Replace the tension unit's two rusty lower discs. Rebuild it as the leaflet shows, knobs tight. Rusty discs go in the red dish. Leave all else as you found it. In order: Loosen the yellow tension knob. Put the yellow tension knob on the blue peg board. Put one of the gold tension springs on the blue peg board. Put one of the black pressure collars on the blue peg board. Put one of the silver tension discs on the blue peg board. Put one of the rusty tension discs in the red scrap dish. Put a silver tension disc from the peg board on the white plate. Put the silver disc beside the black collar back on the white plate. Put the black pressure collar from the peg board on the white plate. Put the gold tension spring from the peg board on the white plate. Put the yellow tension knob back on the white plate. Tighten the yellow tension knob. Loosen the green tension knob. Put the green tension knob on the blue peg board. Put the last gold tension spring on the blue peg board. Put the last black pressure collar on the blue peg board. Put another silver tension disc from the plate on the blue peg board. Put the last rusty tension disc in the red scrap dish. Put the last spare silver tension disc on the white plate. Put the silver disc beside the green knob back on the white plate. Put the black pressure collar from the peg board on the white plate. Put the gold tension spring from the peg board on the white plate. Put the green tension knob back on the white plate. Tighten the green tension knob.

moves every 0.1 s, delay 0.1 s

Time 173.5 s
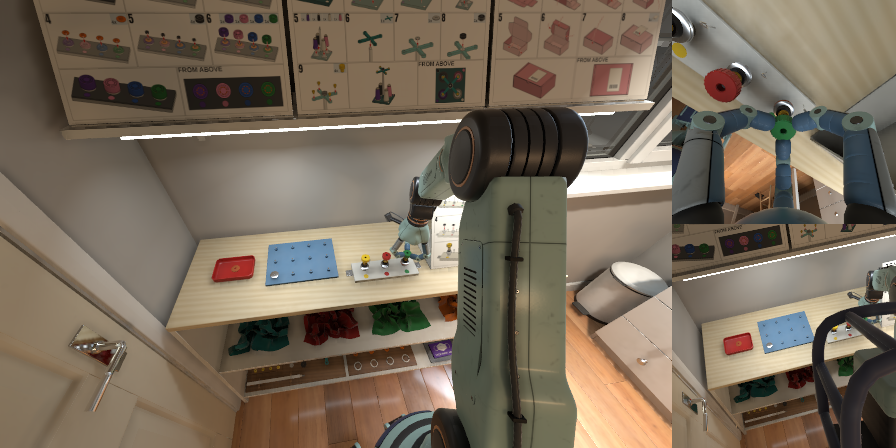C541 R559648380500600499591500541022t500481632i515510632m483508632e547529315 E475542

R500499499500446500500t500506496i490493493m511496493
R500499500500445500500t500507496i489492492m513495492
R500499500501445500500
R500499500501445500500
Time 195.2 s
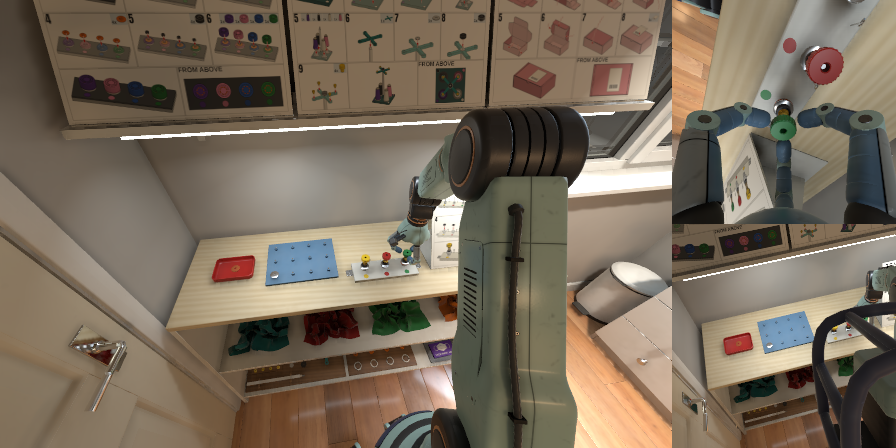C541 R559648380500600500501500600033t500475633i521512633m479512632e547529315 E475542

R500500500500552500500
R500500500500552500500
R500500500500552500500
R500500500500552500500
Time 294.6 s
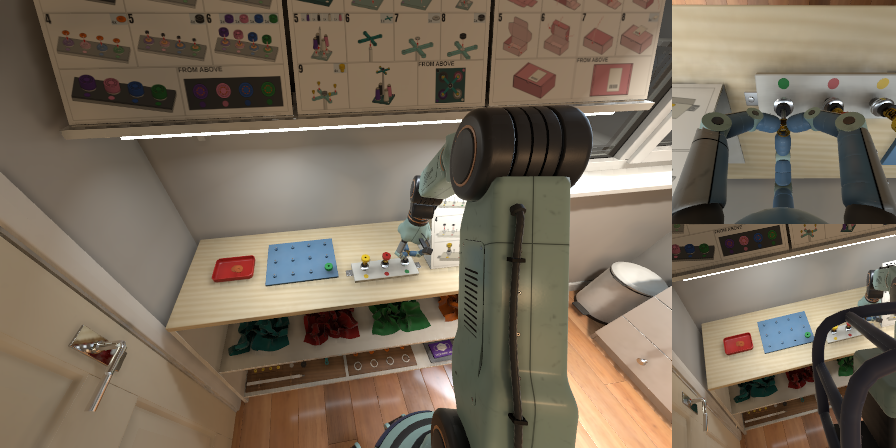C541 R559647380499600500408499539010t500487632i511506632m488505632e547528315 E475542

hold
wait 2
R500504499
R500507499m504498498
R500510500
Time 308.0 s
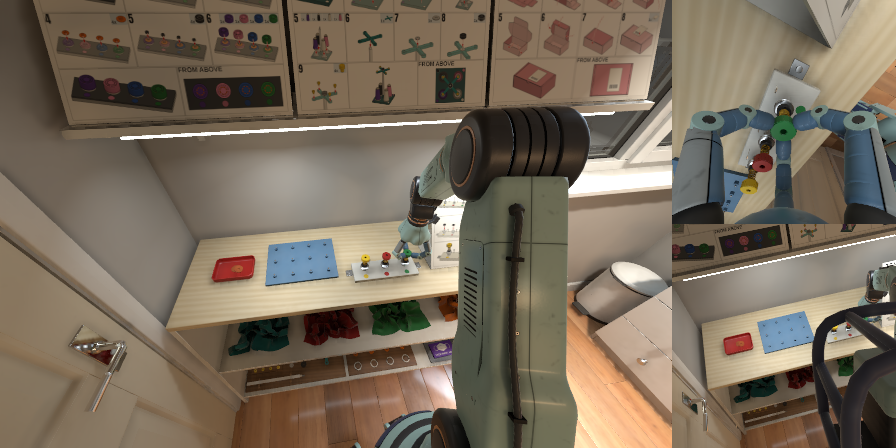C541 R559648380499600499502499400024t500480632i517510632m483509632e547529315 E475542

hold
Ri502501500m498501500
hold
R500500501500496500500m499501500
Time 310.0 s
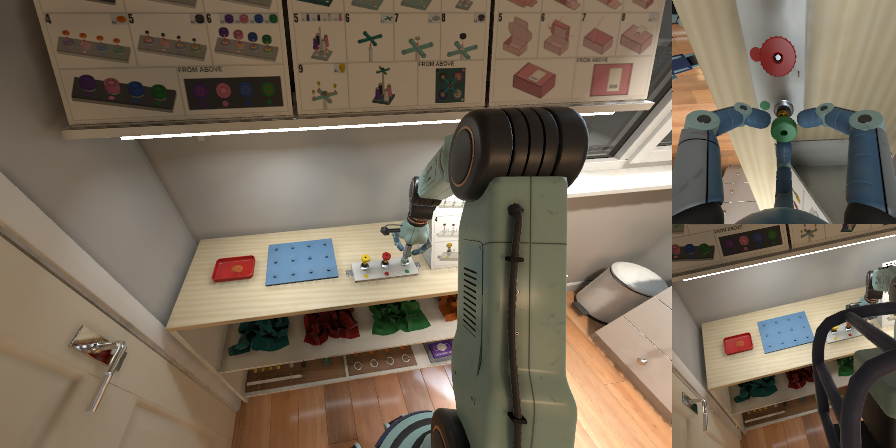C541 R558648380500600500535500594033t500476632i521512633m479512632e547529315 E475542

R500500500500448500500
R500500500500448500500
R500500500500449500500
R500500500500448500500
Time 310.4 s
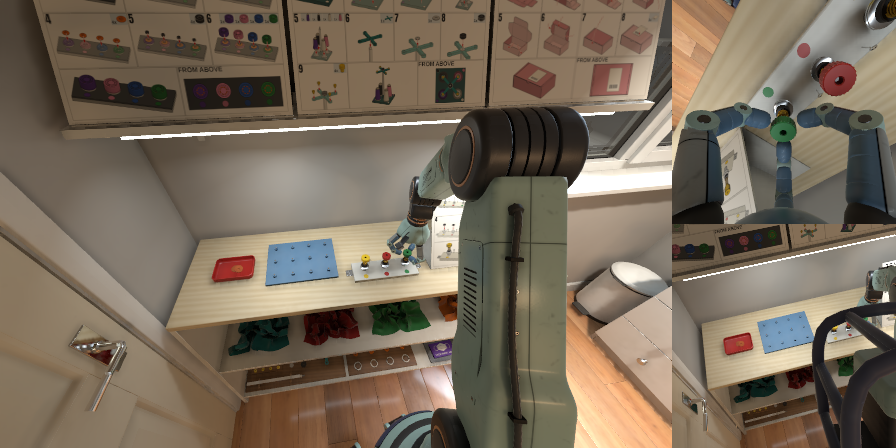C541 R558648380500600500458500591033t500476632i521512633m479512632e547529315 E475542

R500500500500449499500
R500500500500449499500
R500500500500448500500
R500500500500447500500
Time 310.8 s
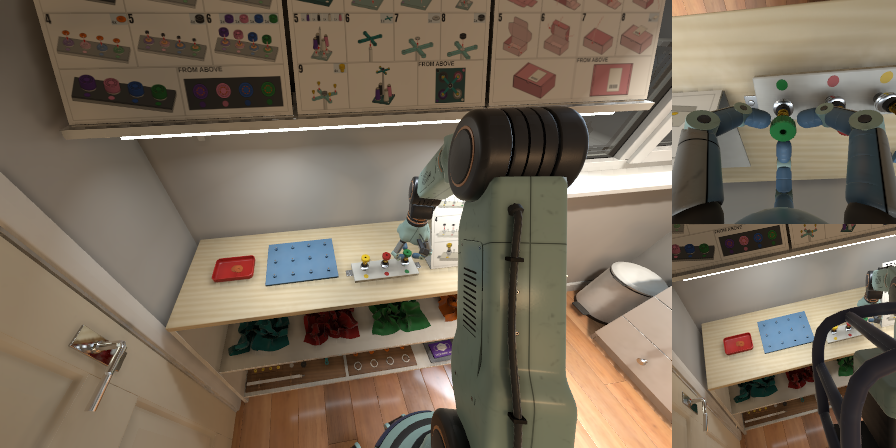C541 R558648380500600500407500536033t500476632i521512633m479512632e547529315 E475542

R500500500500448500500
R500500500500448500500
R500500500500449500500
R500500500500449500500
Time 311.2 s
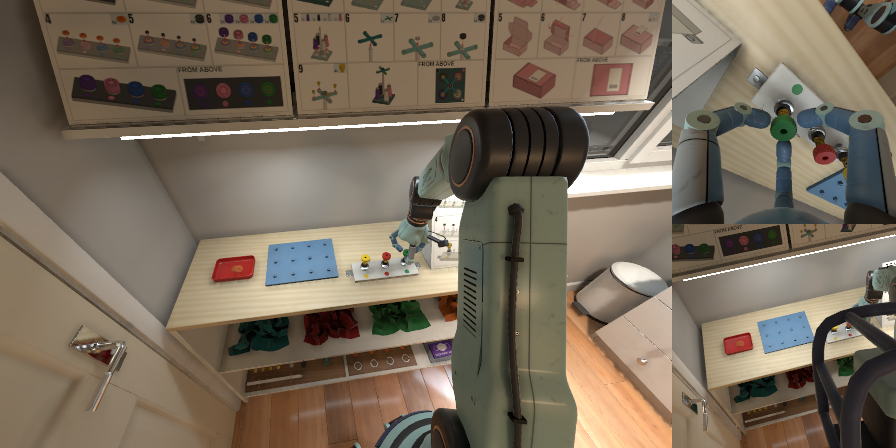C541 R559648380500600500409500459033t500476632i521512633m479512632e547529315 E475542

R500500500500449500500
R500500500500451500500
R500500500500470500500
R500500500500489500500
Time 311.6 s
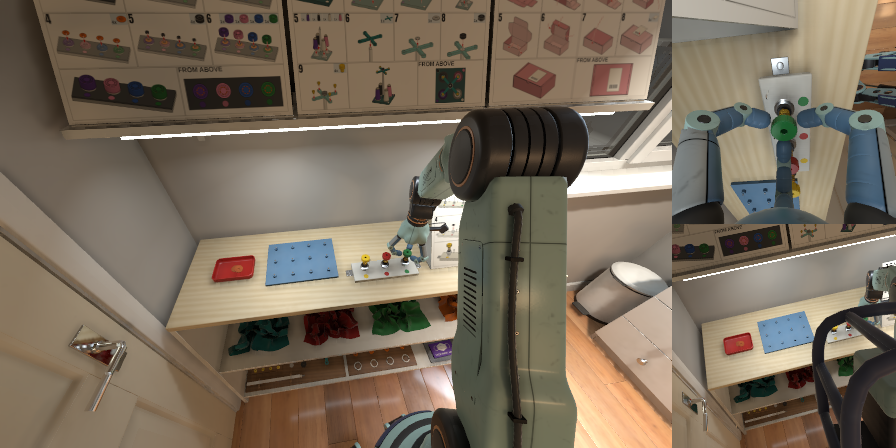C541 R558648380500600499458499409033t500476632i521512633m479512632e547529315 E475542

hold
hold
Rt500505501i495498500m504498501
hold
Ri495498500m504498500
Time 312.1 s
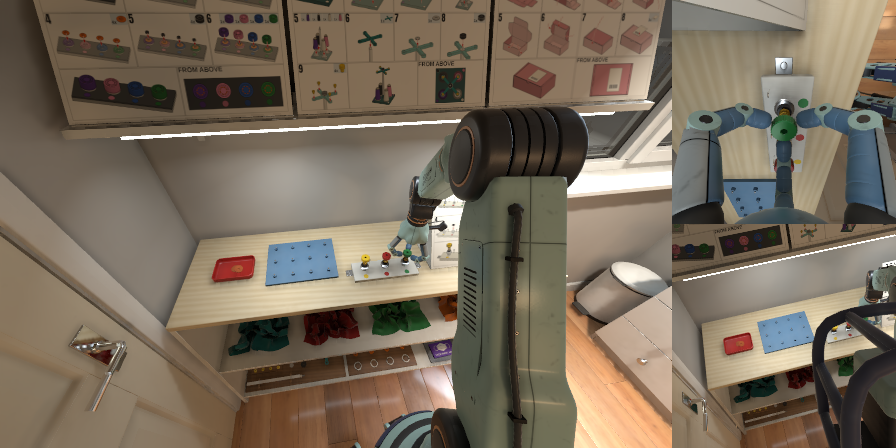C541 R558648380500600499461499408029t500478633i519511633m480511633e547529315 E475542

Rt500499500i495497500m505497500
Ri500500499m505497499
Rt500501499i498498498m502499499
Rt500504498i495497496m505498496
Ri494496496m505497496
R500500500500503500500t500504498i493496496
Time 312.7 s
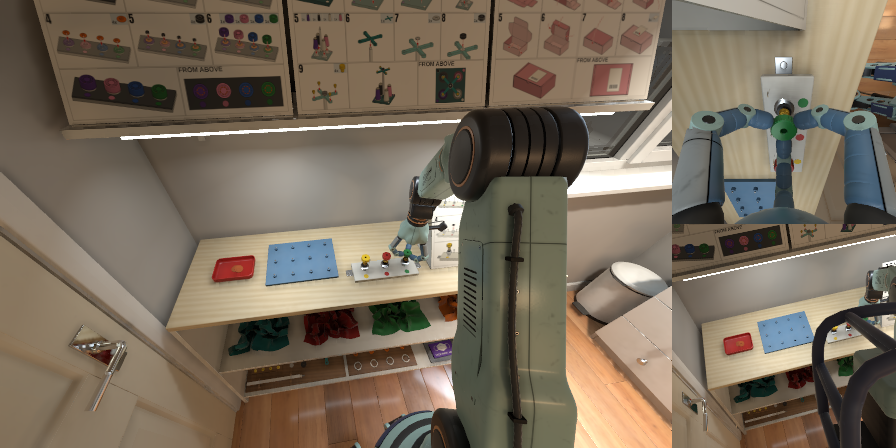C541 R558648380500600499461499408023t500479633i517510633m484509633e547529315 E475542

R500500500500521500500t500504498i493496496m506497496
R500500500500541500500
R500500500500551500500i492497496m506496496
R500500500500551500500t500505497
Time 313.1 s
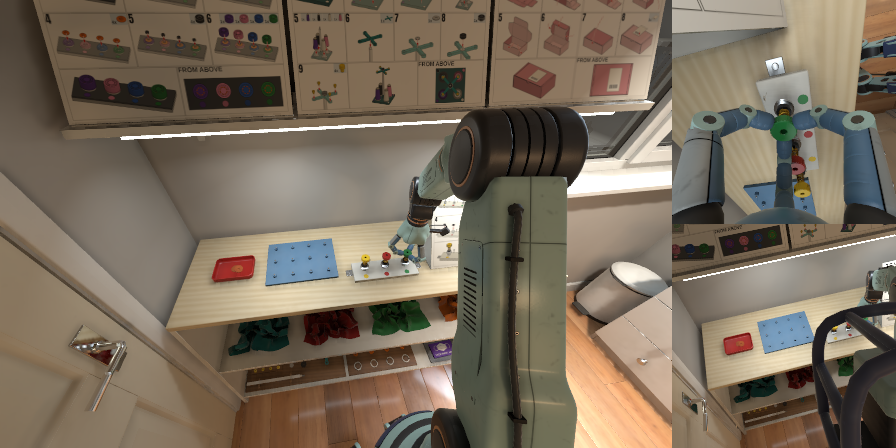C541 R558648380500600500434499425022t500480632i517509632m485509632e547529315 E475542

R500500500500552500500i491496495m507495495
R500500500500552500500t500506497i490496495m508495495
R500500500500552500500
R500499500500552500500
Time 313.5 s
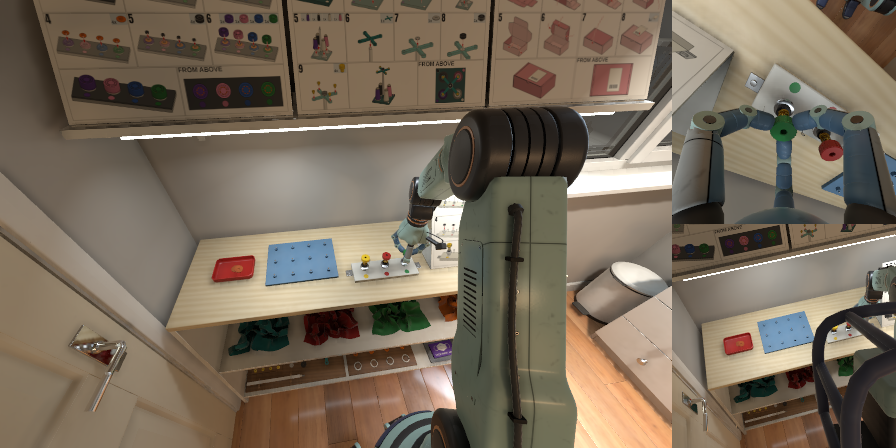C541 R558648380500600500400500493021t500480632i516509632m484509632e547529315 E475542

R500500500500552500500
R500500500500552500500
R500500499500552500500
R500500499500551501500
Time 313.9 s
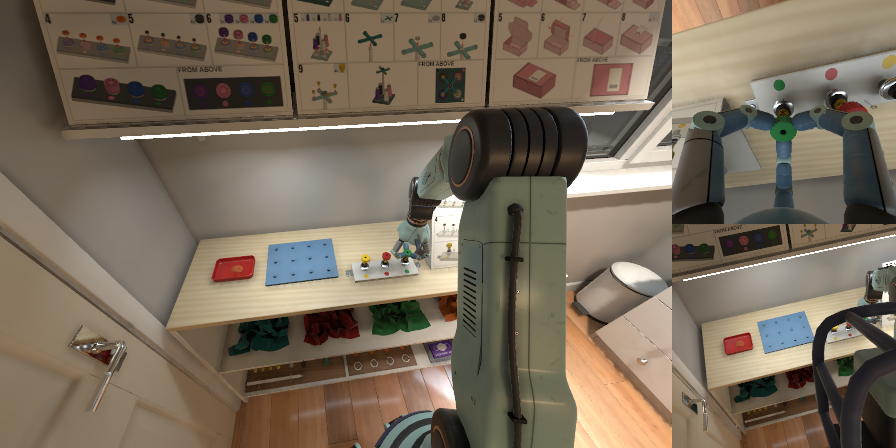C541 R559648380500600500424501565021t500480632i516509632m484509632e547529315 E475542

R500500500500552501500
R500500500500552500500
R500500499500553500500
R499500499500551500500
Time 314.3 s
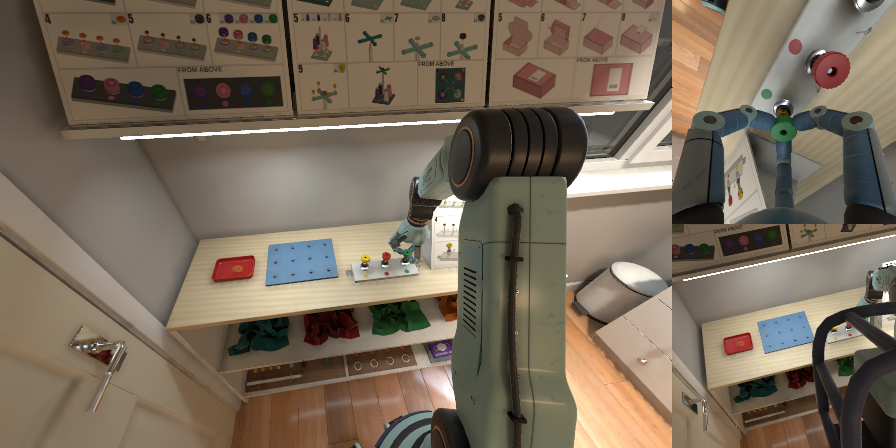C541 R559648380500600500492501600021t500481632i516509632m484509632e547529315 E475542

R499500500500552500500
R499500500500551500500
R499500500500553500500
R499500500500552500500
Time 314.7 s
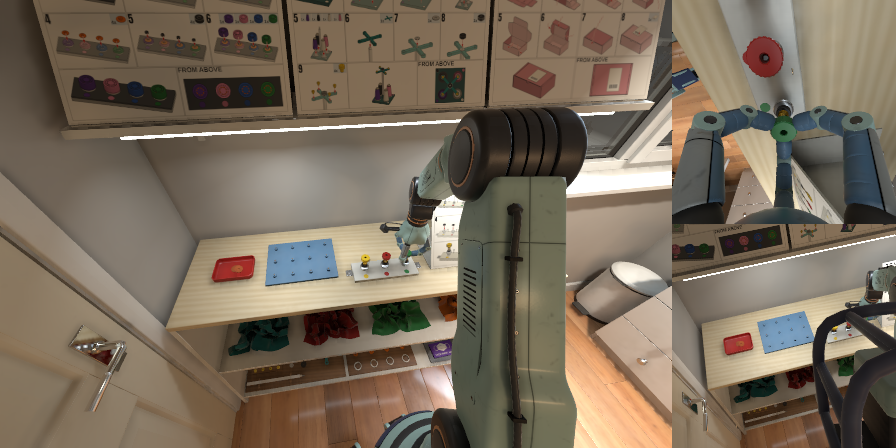C541 R559648380500600499571500570021t500481632i516510632m484509632e547529315 E475542

R499500500500552500500
R499500500500552500500
R499500500501552500500
R499500500501552500500
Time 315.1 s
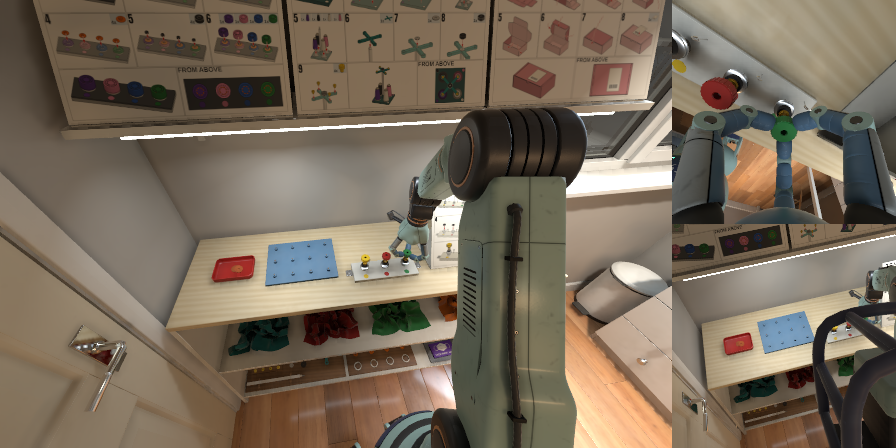C541 R559648380500600499600500499021t500481632i516510632m484509632e547529315 E475542

R499500500500552500500
R499500500500551500500
R499500500500552500500
R499500500500551500500i490496494
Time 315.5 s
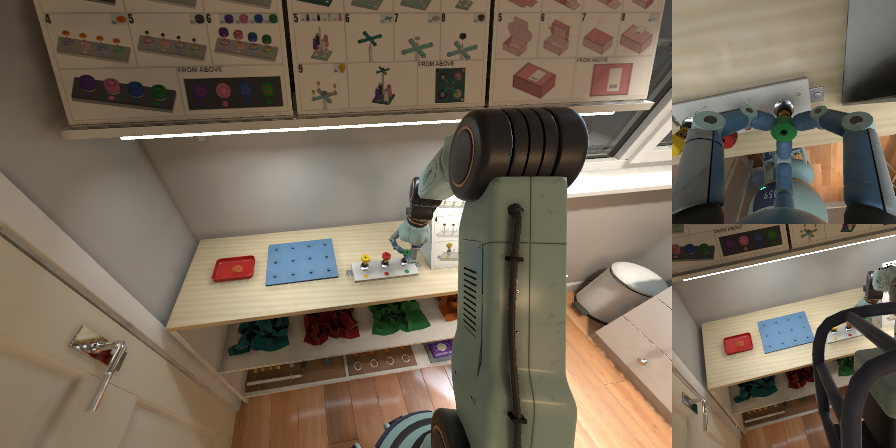C541 R559648380500600500577500436021t500481632i516510633m484509632e547529315 E475542

R500500500500552500500
R500500500500549500500
R499500500500530500500
hold
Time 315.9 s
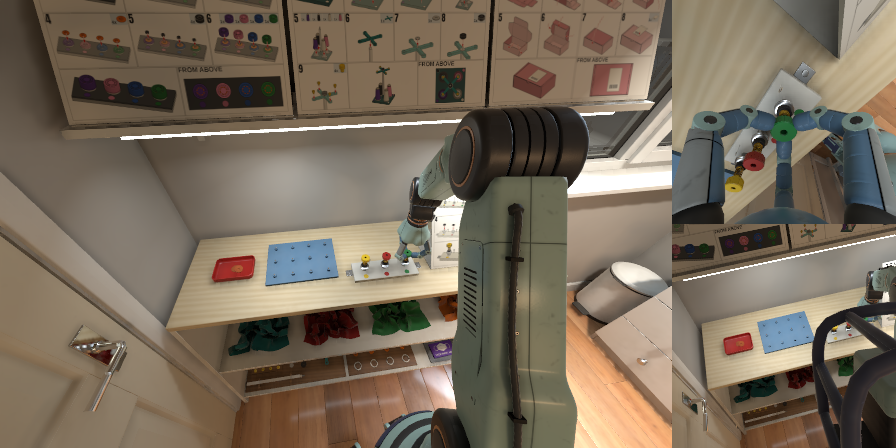C541 R559648380500600500512500401021t500481632i516510632m484509632e547529315 E475542

hold
Rt500504497i491496494m507496496
R500500500t500502499i495498497m504498498
Rt500501499i498499499m502499499
Rt500499500i501500500m499500500
Rt500497500i502501500m497501500
Rt500496500i503502500m496502500
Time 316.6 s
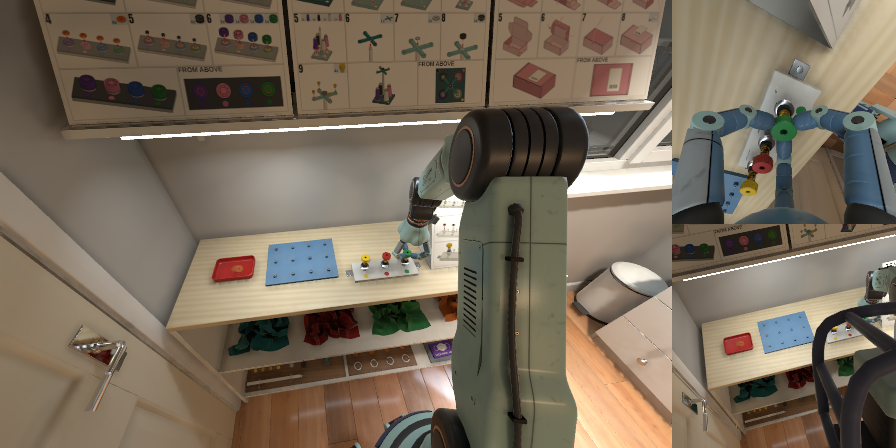C541 R559648380500600500503500400023t500480632i517510633m484510633e547529315 E475542

hold
Ri503502500
Ri502501500
R500500500500497500500m499501500
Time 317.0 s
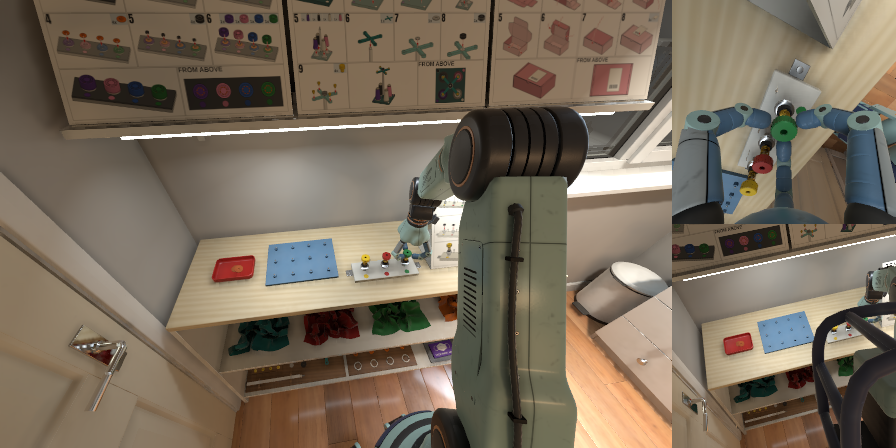C541 R559648380500600500503500400031t500476632i520512633m480511633e547529315 E475542

R500500500500479500500
R500500500500459500500
R500499501500449500500
R500499501500449500500
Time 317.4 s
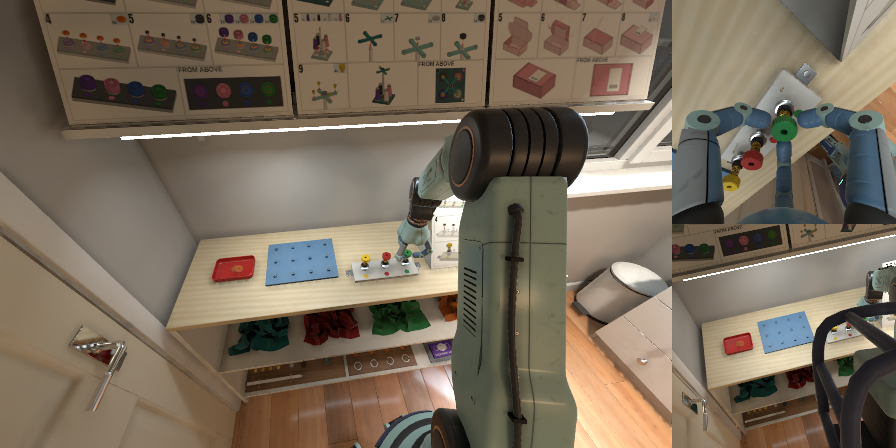C541 R559648380500600500543500410033t500476632i521513633m479512633e547529315 E475542

R501500500500449500500
R501500500500448500500
R500500500500449500500
R500500500500449500500
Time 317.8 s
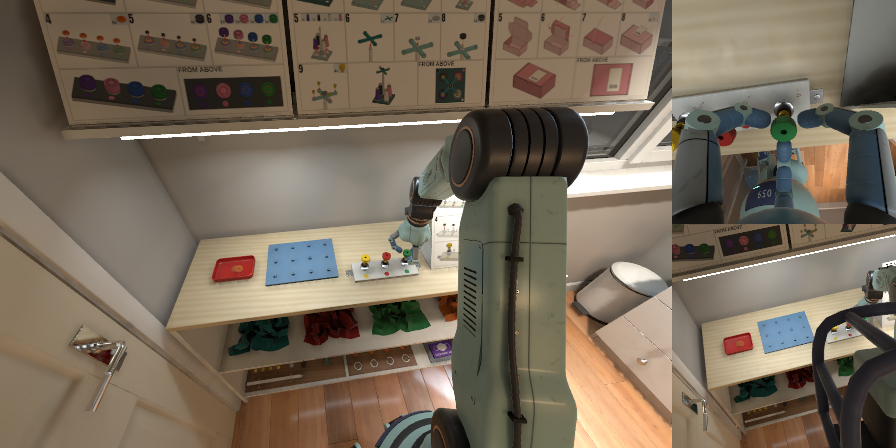C541 R559648380500600500590500457033t500476632i521513633m479512633e547529315 E475542

R500500500500448500500
R500500500500448500500
R500500500500447500500
R500500500500448500500
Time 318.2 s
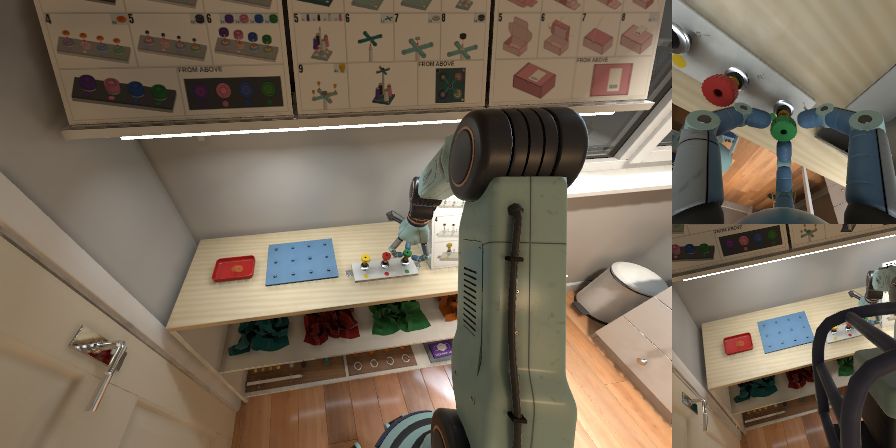C541 R559648380500600500594500533033t500476632i521513633m479512633e547529315 E475542

R500500500500448500500
R500500500500449500500
R500500500500449500500
R500500500500449500500
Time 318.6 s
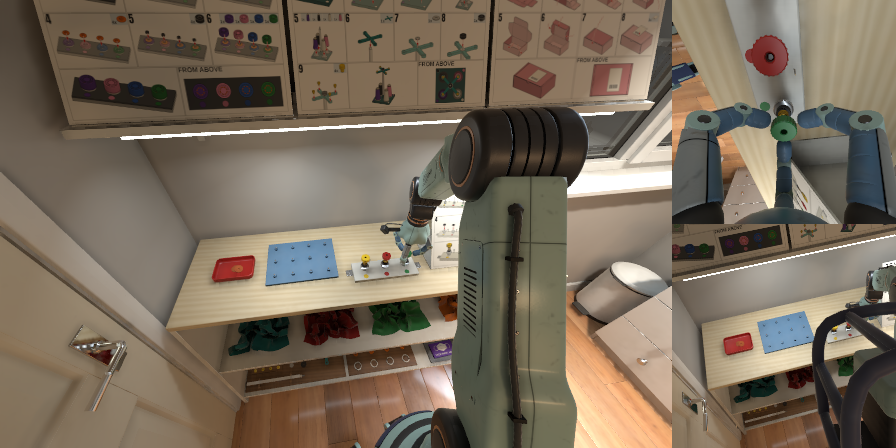C541 R559648380500600500543500590033t500476632i521513633m479512633e547529315 E475542

R500500500500447500500
R500500500500448499500
R500500500500448499500
R500500500500448500500
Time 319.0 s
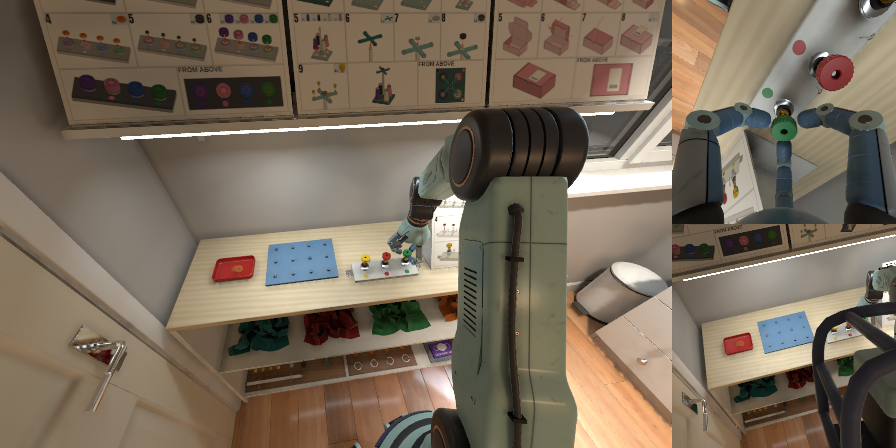C541 R559648380500600500467500595033t500476632i521513633m479512633e547529315 E475542

R500500500500447500500
R500500500500449500500
R500500500500448500500
R500500500500449500500
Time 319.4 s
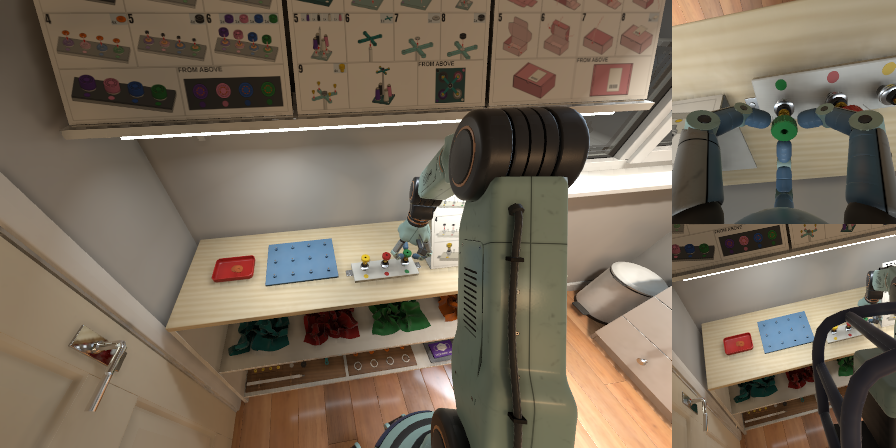C541 R559648380500600500410500544033t500476632i521513633m479512633e547529315 E475542

R500500500500448500500
R500500500500449499500
R500500500500449499500
R499500500500448500500
